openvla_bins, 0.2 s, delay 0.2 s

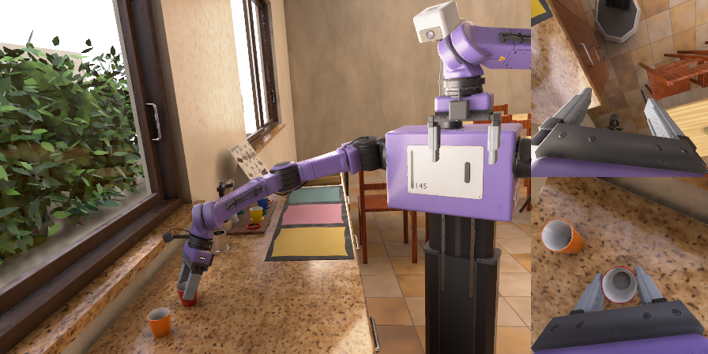R -218 307 1000, -29 96 1, -47 -15 87, 54. L 398 -42 740, 10 97 23, 77 7 -63, 94. Base. Camera 543, -10 -97 -23

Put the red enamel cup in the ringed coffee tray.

126 108 124 128 129 128 137 128 128 128 128 128 128 255 128 128 128
